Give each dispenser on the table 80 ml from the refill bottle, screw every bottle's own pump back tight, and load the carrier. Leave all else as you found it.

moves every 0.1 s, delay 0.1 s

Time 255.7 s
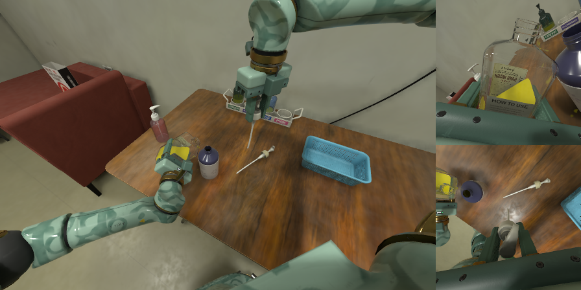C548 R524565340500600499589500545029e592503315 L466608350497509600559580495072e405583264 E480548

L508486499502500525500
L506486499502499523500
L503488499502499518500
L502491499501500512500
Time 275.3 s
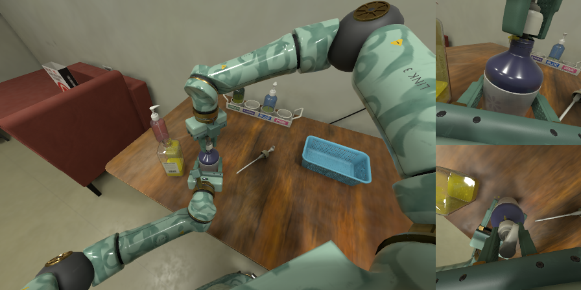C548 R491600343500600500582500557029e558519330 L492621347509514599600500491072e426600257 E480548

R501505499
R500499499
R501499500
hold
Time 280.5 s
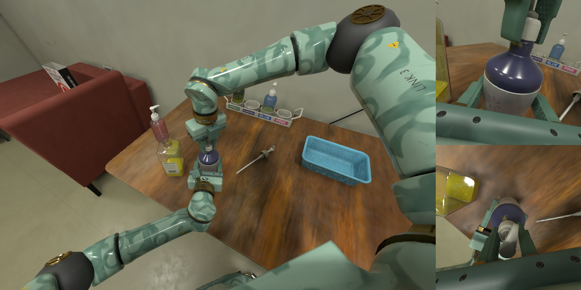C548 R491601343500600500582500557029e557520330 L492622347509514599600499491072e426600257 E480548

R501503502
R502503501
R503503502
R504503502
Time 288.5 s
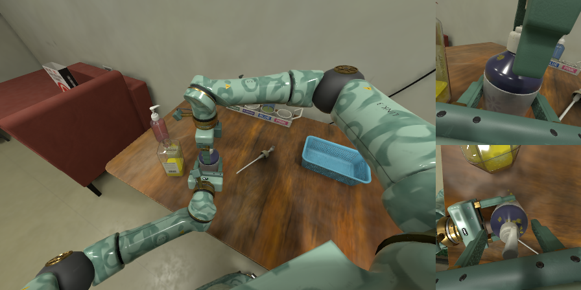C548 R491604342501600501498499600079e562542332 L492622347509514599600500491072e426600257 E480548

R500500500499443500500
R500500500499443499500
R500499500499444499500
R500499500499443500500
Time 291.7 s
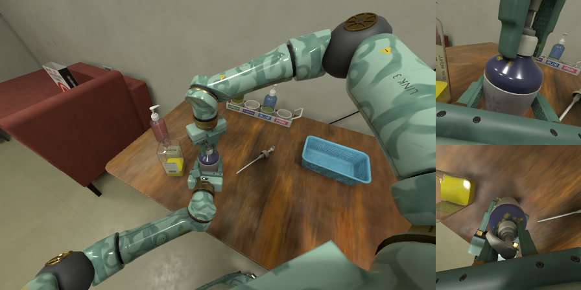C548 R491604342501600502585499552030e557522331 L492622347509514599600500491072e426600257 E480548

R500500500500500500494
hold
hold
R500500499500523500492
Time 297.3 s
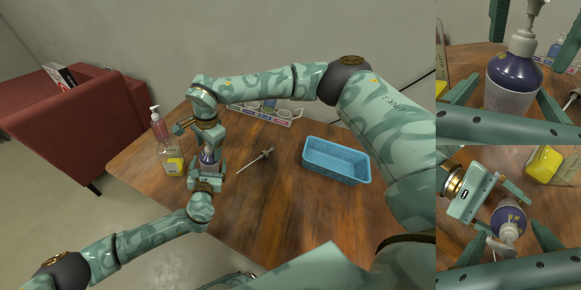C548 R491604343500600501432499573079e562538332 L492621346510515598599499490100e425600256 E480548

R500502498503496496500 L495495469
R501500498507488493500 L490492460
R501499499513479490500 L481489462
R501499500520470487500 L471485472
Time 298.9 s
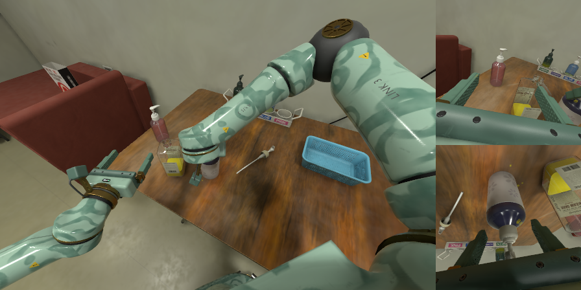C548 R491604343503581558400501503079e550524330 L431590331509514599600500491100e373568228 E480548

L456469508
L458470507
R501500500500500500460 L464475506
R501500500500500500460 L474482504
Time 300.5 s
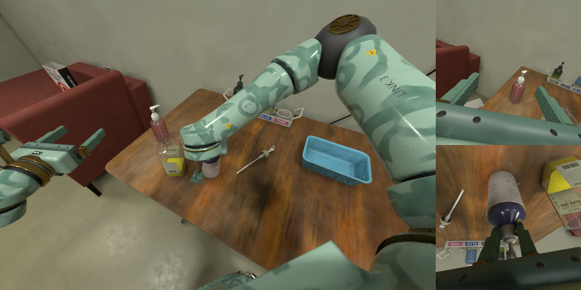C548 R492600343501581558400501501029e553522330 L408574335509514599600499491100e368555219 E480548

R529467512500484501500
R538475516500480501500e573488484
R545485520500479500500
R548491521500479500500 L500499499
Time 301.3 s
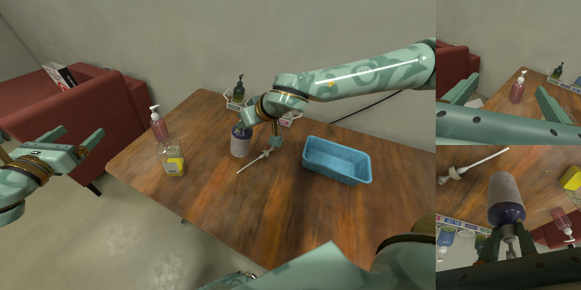C548 R526585359469581549415500447029e613526308 L408574335509514599600499491100e368554219 E480548

R551495523501478500500
R550493523501478500500
R548493522501479500500
R543494520501481500500
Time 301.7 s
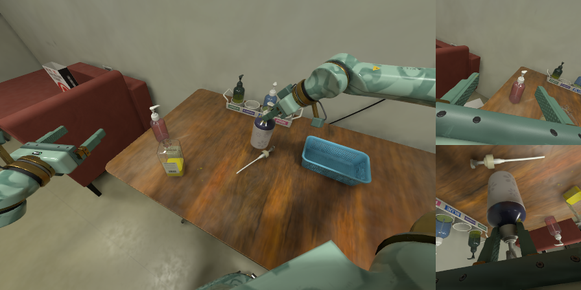C548 R545583367457581539433499426029e622532297 L408574335509514599600499491100e368555219 E480548

R532496515501486500500
R521497510501491500500
R510498504501495499500
hold
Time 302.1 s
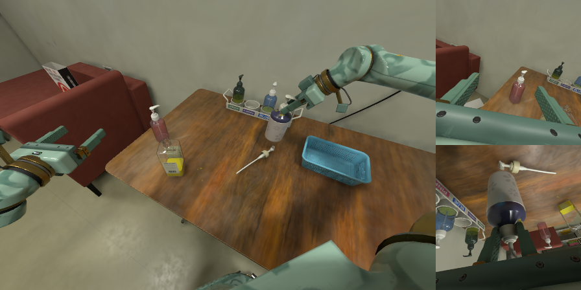C548 R559582374449581529450499414029e624534295 L408574335509514599600500491100e367555219 E480548

R500499499
hold
hold
B501501501
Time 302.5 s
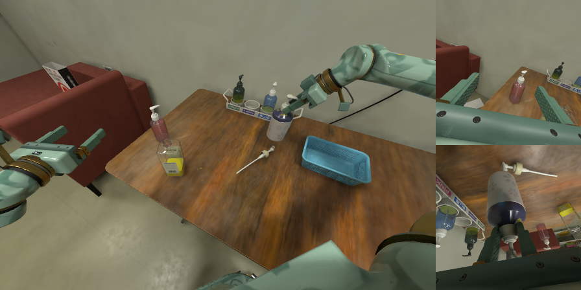C548 R560582375449581529451500413029e624534295 L408574335509514599600500491100e368555219 E480548

B504503503
B508506505
B512509507
B516511508
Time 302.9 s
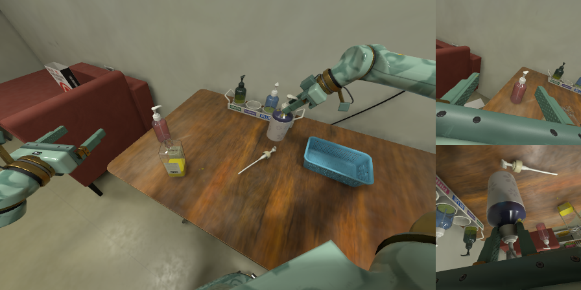C548 R560582375449581529451500413029e623534296 L408574335509514599600500491100e367555219 E480548

B519513510
B521515512
B523517514
B525519515
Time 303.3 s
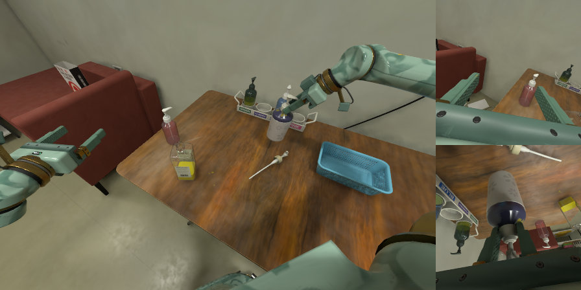C548 R560582374449581529451500413029e622534297 L408574335509514599600500491100e366555219 E480548

B527520515
B528521516
B528521516
B528521516
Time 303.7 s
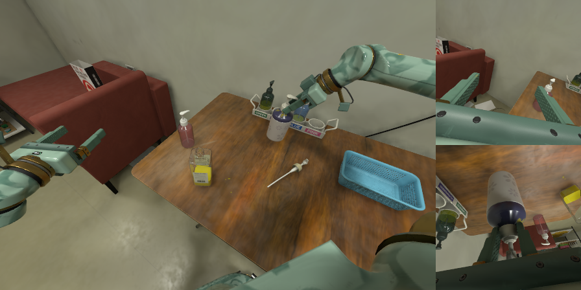C548 R560582374449581529451500413029e623534295 L408574335509514599600500491100e367555219 E480548

B527520516
R500498499500500501500 B526519515
B524518514
B522516513
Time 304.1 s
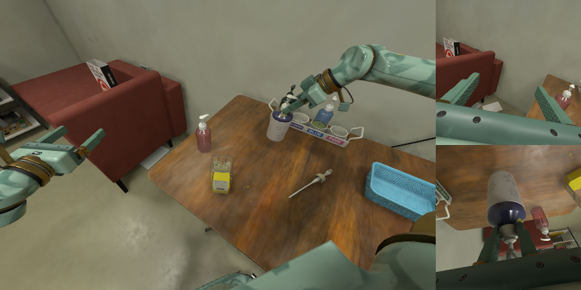C548 R560582374449581529451500413029e624534295 L408575335509514599600499491100e368555219 E480548

B520514511
R501499499 B517512509
B513510507
B510507506
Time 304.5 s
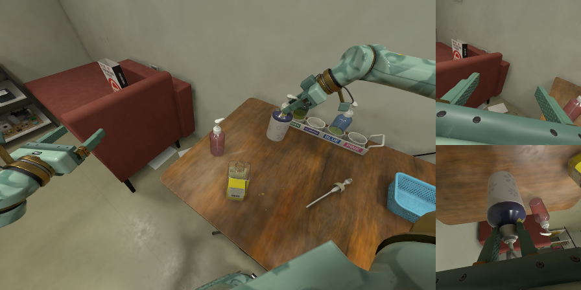C548 R560582374449581528451500413029e624534295 L408575335509514599600499491100e368555219 E480548

B506504504
hold
hold
hold
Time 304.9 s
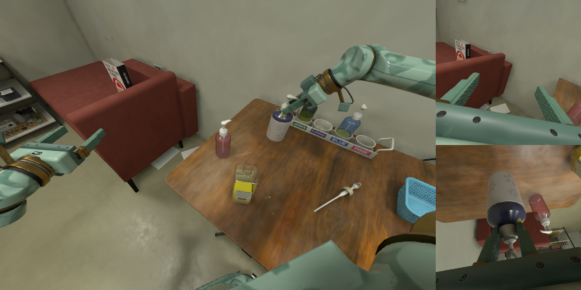C548 R560582374449581528451500413029e624534295 L408575335509514599600499491100e368555219 E480548

hold
hold
hold
hold
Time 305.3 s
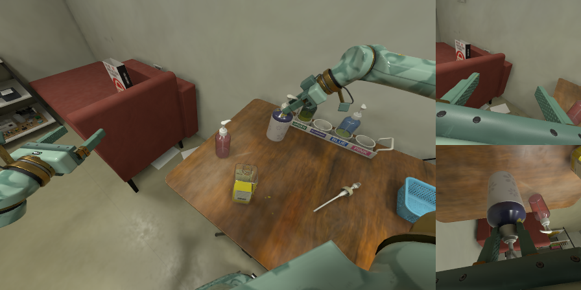C548 R560582374449581529451500413029e624534295 L408575335509514599600499491100e368555219 E480548

hold
hold
hold
R507494502500503500500
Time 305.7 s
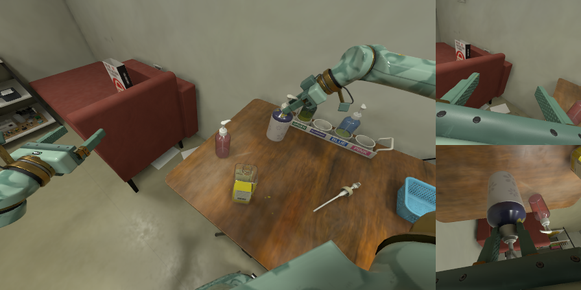C548 R560582374449581529451500413029e624534295 L408574335509514599600500491100e368555219 E480548

R515489507500508500500
R528480513500514500500
R538474517501519500500
R545469520501523500500
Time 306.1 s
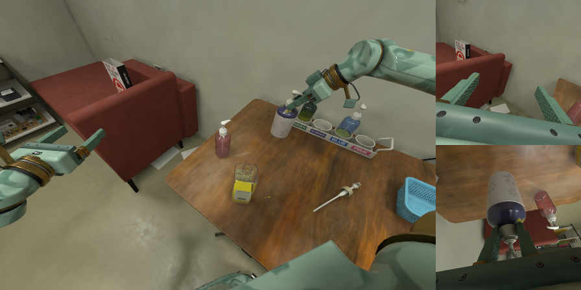C548 R568576378453581535439499421029e625534293 L408574335509514599600499491100e368555219 E480548

R548468522501525500500
R549467523501525500500
R550466523501525500500
R550466523500525499500
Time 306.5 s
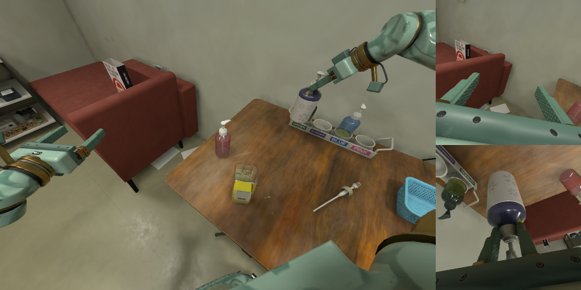C548 R588563387468581549416499446029e626533292 L408574335509514599600500491100e368555219 E480548

R550469523500525499500
R552475525501526499500e490485512
R554483525501526499500e489484513
R554492524501526499500e487485516
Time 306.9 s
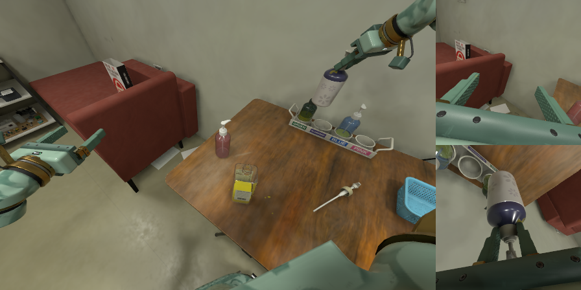C548 R606553396485581556403499475029e623529295 L408574335509514599600500491100e368555219 E480548

R550503522501526499500
R539518517501525499500
R525533511501524499500
R513546504500524499500
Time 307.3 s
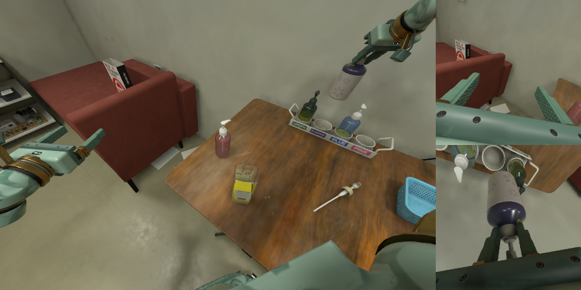C548 R627557405508581558401499516029e617526302 L408574335509514599600500491100e368555219 E480548

R504554500500522499500
R500556499500517499500
R499552498500511500500
R499540498500506500500
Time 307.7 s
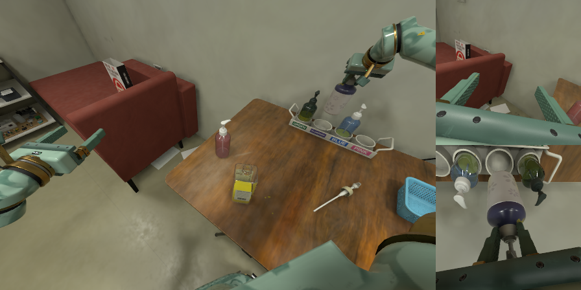C548 R630576406524581554409500541029e617531304 L408574335509514599600500491100e368555219 E480548

R499525498
R499511498
hold
R500499499
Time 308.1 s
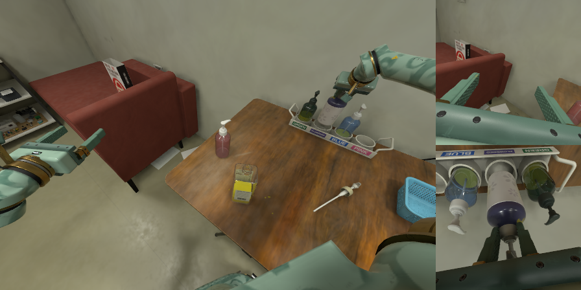C548 R629589406527581552411500546029e616534305 L408574335509514599600500491100e367555219 E480548

hold
hold
hold
hold
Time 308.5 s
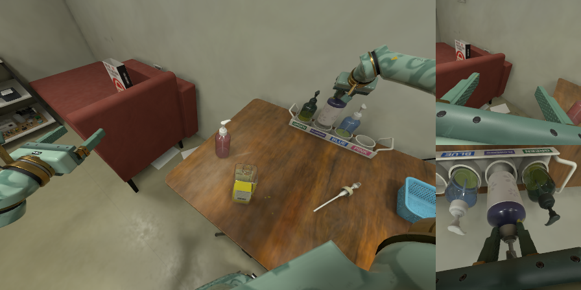C548 R629589406527581552411500546029e616534305 L408574335509514599600500491100e367555219 E480548

R499498500
hold
R500498499
hold
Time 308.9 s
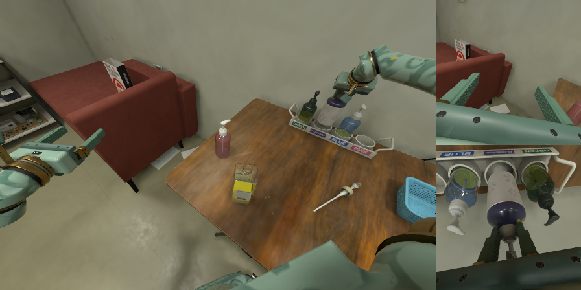C548 R629589406527581552411500546029e616534305 L408574335509514599600500491100e367555219 E480548

hold
hold
hold
hold
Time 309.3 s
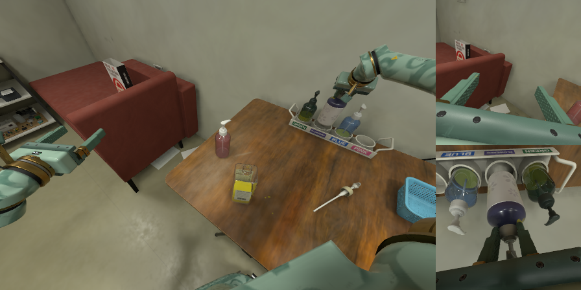C548 R629589406527581552411500546029e616534305 L408574335509514599600500491100e367555219 E480548

hold
hold
R499500499
R499502499
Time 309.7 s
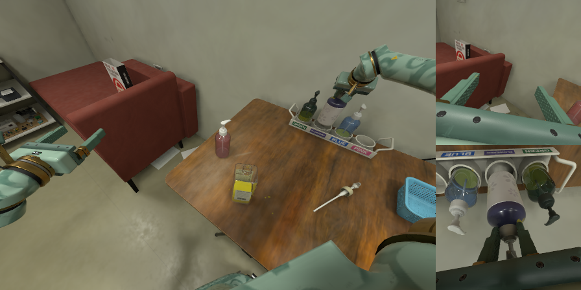C548 R629589406527581552411500546029e616534305 L408574335509514599600500491100e367555219 E480548

R498505498
R498506498
R498505498
R498503499
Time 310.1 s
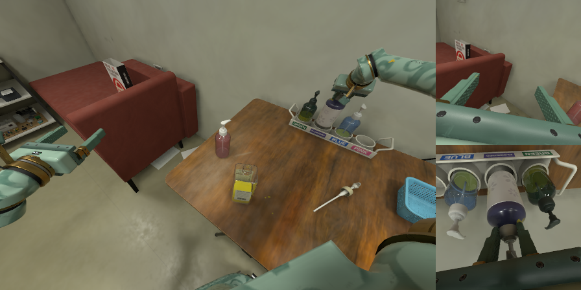C548 R629591406527581552411500546029e616535305 L408574335509514599600500491100e367555219 E480548

R499501499
hold
R500499499
hold
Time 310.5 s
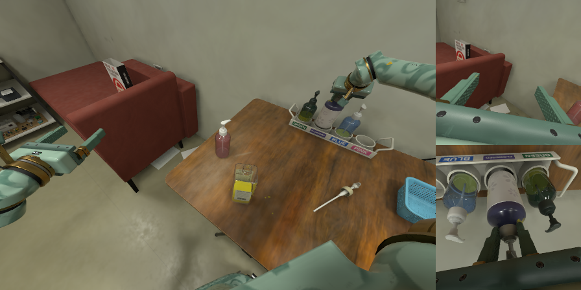C548 R628592406527581552411500546029e616535305 L408574335509514599600500491100e367555219 E480548

hold
R500500499
R500501499
R500503499
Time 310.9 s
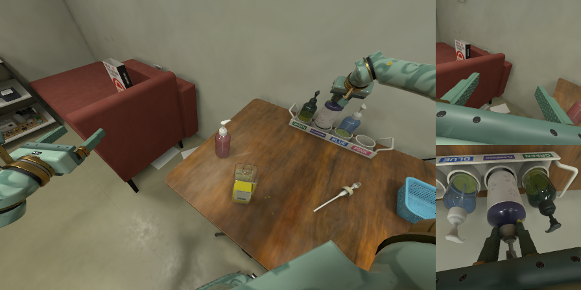C548 R628593406527581552411500546029e616535305 L408574335509514599600500491100e367555219 E480548

R499504499
R499504500
R499503500
R500503499
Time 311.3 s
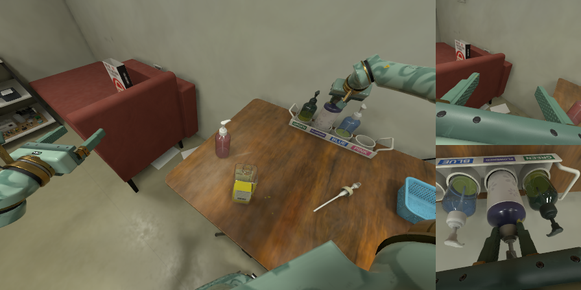C548 R628595406527581552411500546029e616536306 L408574335509514599600500491100e367555219 E480548

R500504499
R500504499
R500504499
R500504499
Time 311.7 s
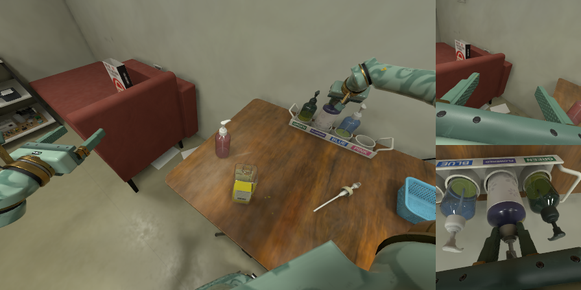C548 R628597406527581552411500546029e616536306 L408574335509514599600500491100e367555219 E480548

R500504499
R500504499
R500503499
R500503500
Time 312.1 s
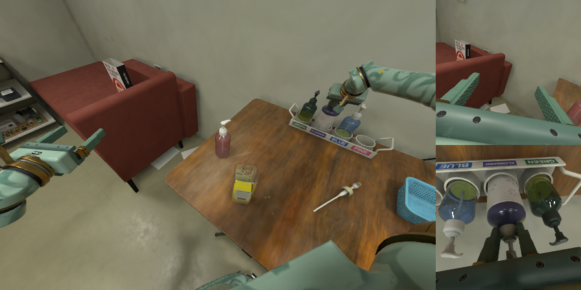C548 R628600406527581552411500546029e615537306 L408574335509514599600500491100e367555219 E480548

R500504500
R500504499
R500504499500500500500
R499504499
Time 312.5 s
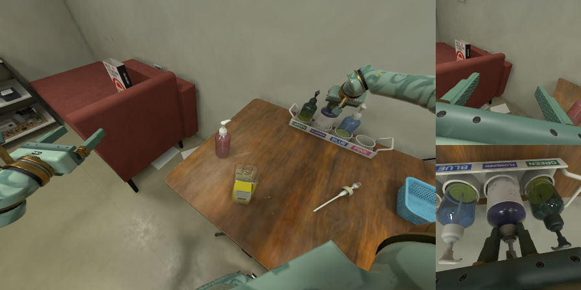C548 R628601406527581552411500546029e615538307 L408574335509514599600500491100e367555219 E480548

R500499499
R500499500
R500499500
hold
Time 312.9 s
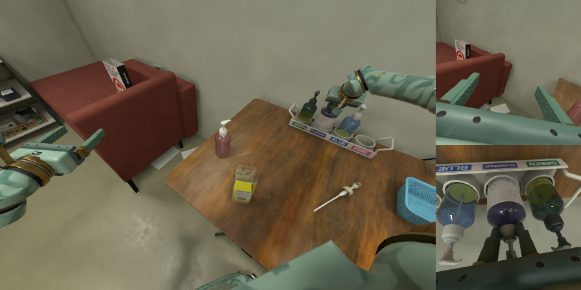C548 R628601406527581552411500546029e615538307 L408574335509514599600500491100e367555219 E480548

hold
hold
hold
hold
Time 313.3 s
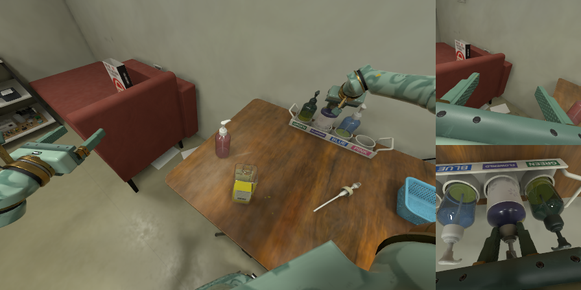C548 R628601406527581552411500546029e615538307 L408574335509514599600500491100e367555219 E480548

hold
R500499500500500500523
hold
hold
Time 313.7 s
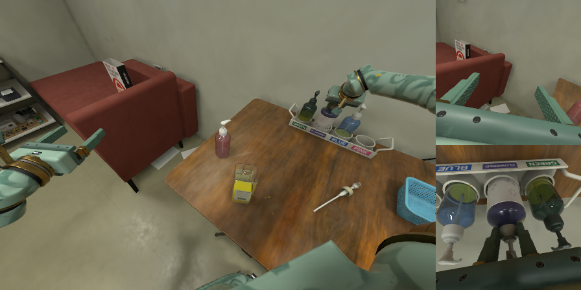C548 R628601406527581552411500546039e615538307 L408574335509514599600500491100e367555219 E480548

R499500499
hold
R500498500
R501495500
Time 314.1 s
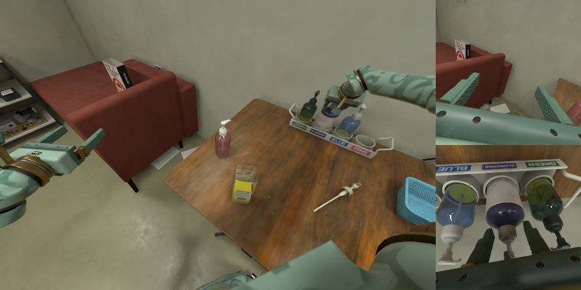C548 R628602406527581552411500546052e615538307 L408574335509514599600500491100e367555219 E480548

R500485500
R500473499
R497462498499501501500
R492457497499502501500
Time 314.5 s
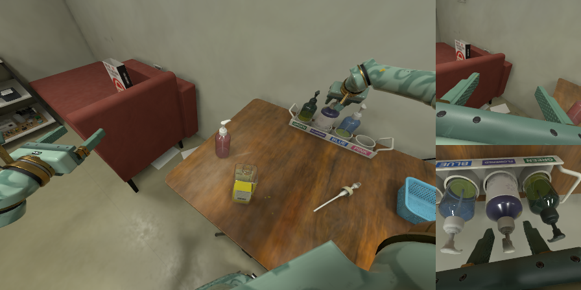C548 R628594406527581552411500546052e616535305 L408574335509514599600500491100e368555219 E480548

R479464495497504502500
R465477490495506502500
R453490486494509503500
R447498484493510504500e489488510
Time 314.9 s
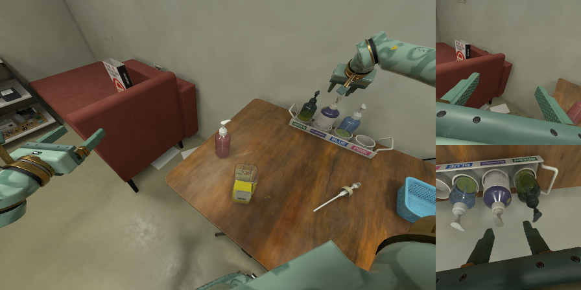C548 R620581403527584548414500550052e616531305 L408574335509514599600500491100e367555219 E480548

R443502483493511505500
R442503482493511506500
R441504482493511506500
R441503482493511506500
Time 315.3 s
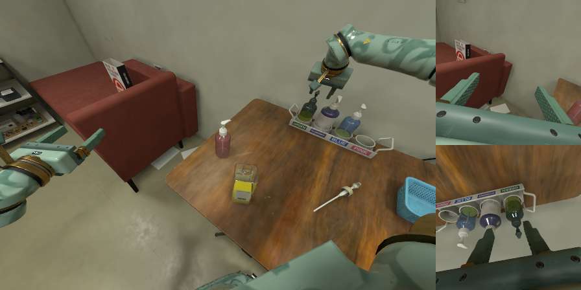C548 R597581397528589536422499563052e611527310 L408574335509514599600500491100e368555219 E480548

R441503482493511506500
R441504482493511506500
R441504482494511507500e472493518
R441503482494511507500
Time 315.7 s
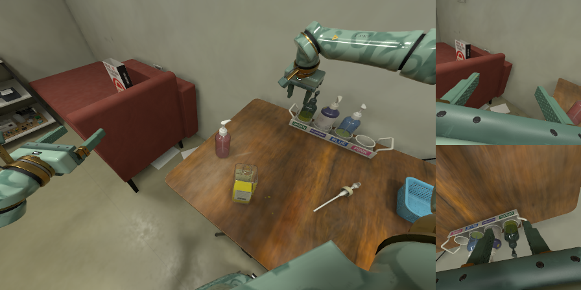C548 R573582389525594523433499574052e601525318 L408574335509514599600500491100e368555219 E480548

R441502482494511507500
R441503483495510507500
R441503483495510508500
R441503483496511508500
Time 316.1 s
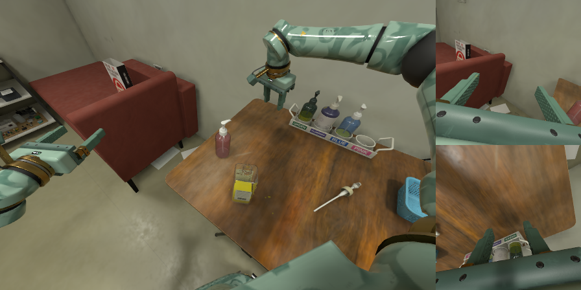C548 R548584382518598513445499584052e589523324 L408574335509514599600500491100e368555219 E480548

R441502483496511508500
R441502483496510508500
R444502484496510508500
R447502485497510507500
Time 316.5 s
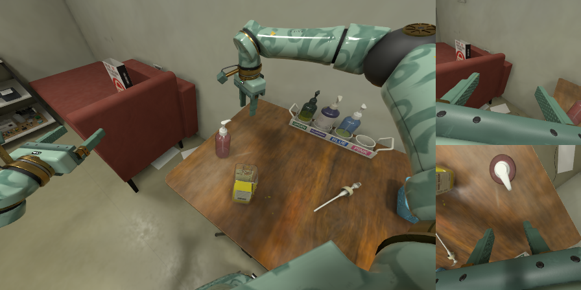C548 R520585374507600504460500592052e573526330 L408574335509514599600500491100e368555219 E480548

R458501489498508506500
R471501492498505505500
R486501496
R496500499
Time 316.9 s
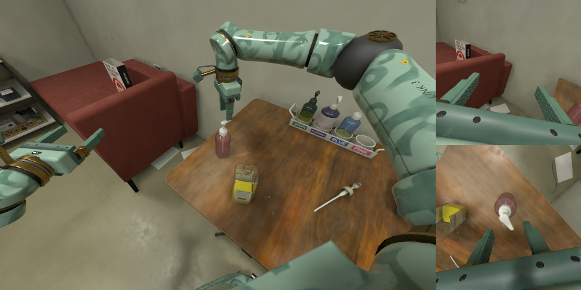C548 R505585370501600500470500595052e566528331 L408574335509514599600499491100e368555219 E480548

hold
hold
hold
hold
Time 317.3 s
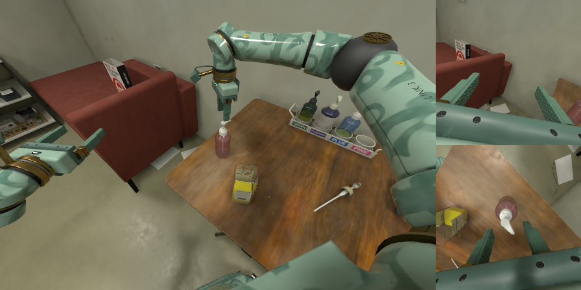C548 R504586370500600499470501595052e565529331 L408574335509514599600499491100e368555219 E480548

hold
R501500499
hold
hold
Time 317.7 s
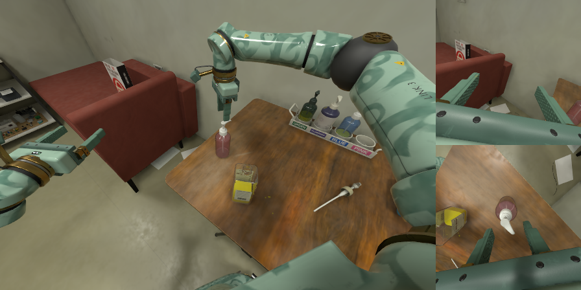C548 R504586370500600499470500595052e566529331 L408574335509514599600499491100e368555219 E480548

hold
R500506499500502500504
R500515498500504500500
R501528497501506500500
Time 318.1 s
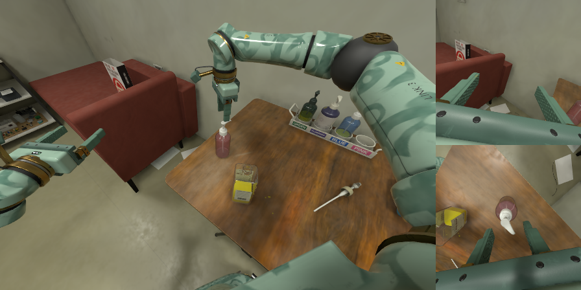C548 R504587370500600499471500596056e566529331 L408574335509514599600499491100e368555219 E480548

R501536496501507500500
R500538496500505500500
R500533497500503500500
R500522498500502500500
